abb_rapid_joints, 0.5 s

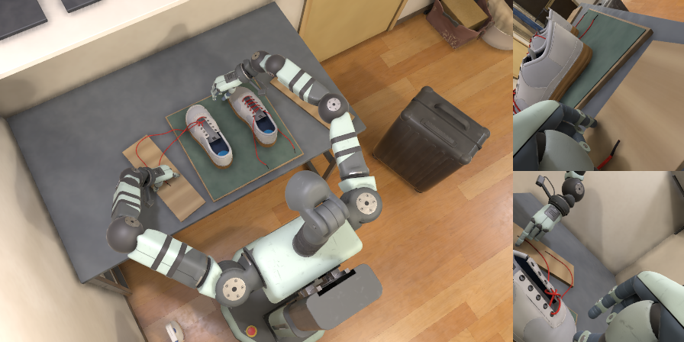R joints 100 23 73 50 33 -50 -107, 642 -69 926, 4 31 -95, 24 92 31, 9, tips 13 24 105, 13 54 105, 5 37 63, -8 34 56. L joints 117 38 24 89 3 -38 -105, 509 218 783, 0 1 -100, -13 99 1, 57, tips 13 7 104, 13 -87 105, 5 -37 62, -8 -34 55. Torso joints 639. Base. Camera -30 280 2260, 27 -23 -94, -51 -86 6
T_ROB_R: MoveAbsJ [100.4,22.5,73.1,49.7,33.1,-50.3,-106.8], vmax, fine, tool0;
T_ROB_R: g_MoveTo 9.0;
T_ROB_R: Set_thumb [12.8,23.8,104.6];
T_ROB_R: Set_index [13.3,54.3,105.3];
T_ROB_R: Set_middle [5.0,36.6,62.6];
T_ROB_R: Set_ring [-8.5,33.6,55.6];
T_ROB_L: MoveAbsJ [117.3,37.7,23.7,89.1,3.0,-37.5,-104.7], vmax, fine, tool0;
T_ROB_L: g_MoveTo 56.7;
T_ROB_L: Set_thumb [12.8,7.3,104.2];
T_ROB_L: Set_index [12.6,-87.0,104.5];
T_ROB_L: Set_middle [5.4,-37.0,61.5];
T_ROB_L: Set_ring [-8.5,-33.7,55.1];
Set_torso [638.8];
Set_base [0.0,0.0,0.0];

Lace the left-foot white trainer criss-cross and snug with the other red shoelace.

T_ROB_R: MoveAbsJ [100.4,22.6,73.1,49.8,33.1,-50.2,-106.8], vmax, fine, tool0;
T_ROB_R: g_MoveTo 9.5;
T_ROB_R: Set_thumb [12.8,24.0,104.6];
T_ROB_R: Set_index [12.8,55.4,105.5];
T_ROB_R: Set_middle [5.0,36.5,62.6];
T_ROB_R: Set_ring [-8.4,33.6,55.7];
T_ROB_L: MoveAbsJ [117.7,37.7,23.8,88.9,3.2,-37.8,-104.2], vmax, fine, tool0;
T_ROB_L: g_MoveTo 48.5;
T_ROB_L: Set_thumb [12.4,-0.6,101.0];
T_ROB_L: Set_index [12.6,-82.9,105.9];
T_ROB_L: Set_middle [5.4,-37.1,62.3];
T_ROB_L: Set_ring [-8.5,-33.8,54.7];
